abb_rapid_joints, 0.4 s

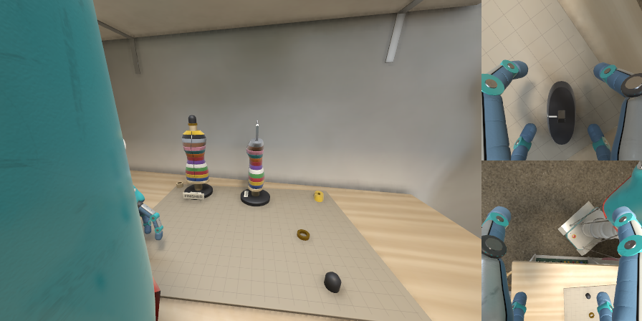R joints 131 62 -91 98 -37 115 151, 311 -222 510, -28 -20 -94, -9 98 -19, 126, tips 0 -73 123, 72 0 123, 0 72 123, -72 0 123. L joints 37 118 -113 133 -67 9 -140, 94 446 52, 8 -34 -94, -53 -81 25, 91, tips 0 51 123, 54 0 123, 0 -53 123, -54 0 123. Torso joints 517. Base. Head 56 18. Camera 128 77 335, 54 78 -31, 82 -57 0
T_ROB_R: MoveAbsJ [131.2,62.5,-91.0,98.5,-37.4,115.2,151.2], vmax, fine, tool0;
T_ROB_R: g_MoveTo 126.1;
T_ROB_R: Set_thumb [0.0,-72.5,123.2];
T_ROB_R: Set_index [72.4,0.0,123.3];
T_ROB_R: Set_middle [0.0,72.4,123.3];
T_ROB_R: Set_ring [-72.4,0.0,123.3];
T_ROB_L: MoveAbsJ [36.5,117.6,-113.0,133.0,-67.2,9.1,-139.8], vmax, fine, tool0;
T_ROB_L: g_MoveTo 90.7;
T_ROB_L: Set_thumb [0.0,51.5,123.3];
T_ROB_L: Set_index [53.7,0.0,123.4];
T_ROB_L: Set_middle [0.0,-52.6,123.0];
T_ROB_L: Set_ring [-54.2,0.0,123.4];
Set_torso [516.8];
Set_base [0.0,0.0,0.0];
Set_head [55.5,18.2];

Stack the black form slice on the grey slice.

T_ROB_R: MoveAbsJ [131.2,62.4,-91.0,98.4,-37.4,115.2,151.3], vmax, fine, tool0;
T_ROB_R: Set_ring [-72.3,0.0,123.3];
T_ROB_L: MoveAbsJ [34.3,112.7,-112.9,130.2,-70.5,5.5,-136.3], vmax, fine, tool0;
T_ROB_L: g_MoveTo 79.1;
T_ROB_L: Set_thumb [0.0,52.5,123.2];
T_ROB_L: Set_index [43.7,0.0,123.4];
T_ROB_L: Set_middle [0.0,-42.4,123.0];
T_ROB_L: Set_ring [-44.2,0.0,123.4];
Set_base [0.1,0.0,0.0];
Set_head [55.4,18.3];
